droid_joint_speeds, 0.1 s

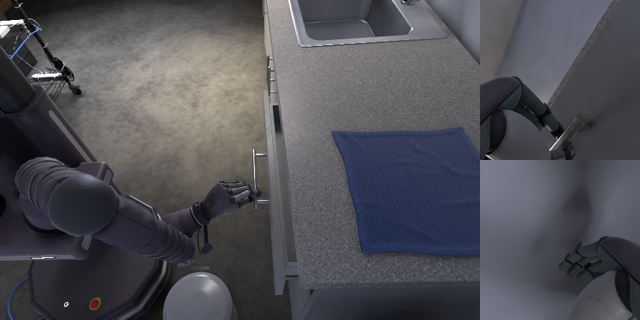R joints 3 -41 22 130 42 33 56, 375 -56 1156, 29 95 -9, 86 -30 -41, 114, tips 15 -24 137, 21 109 141, 4 109 141, -13 110 136, -28 111 118. L joints 40 40 -35 125 50 -99 -1, 51 734 792, -41 87 -28, 0 -31 -95, 0, tips 16 -39 138, 16 -46 139, 7 -37 65, -9 -36 58, -23 -35 52. Torso joints 343. Camera 465 735 1489, -61 -6 -79, 0 100 -7

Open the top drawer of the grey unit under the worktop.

[0.00, 0.00, 0.00, 0.00, 0.00, 0.00, 0.00, 0.00, 0.000, 0.000, 0.000, 0.000, 0.000, 0.000, 0.000, 0.000, 0.000, 0.000, 0.000, 0.000, 0.000, 0.000, 0.000, -0.22, -0.06, 0.18, 0.33, 0.56, -0.20, -0.09, 1.00, 0.000, 0.010, 0.010, 0.004, 0.012, 0.003, 0.000, 0.000, 0.000, 0.000, 0.000, 0.000, 0.000, 0.000, 0.000, 0.000]
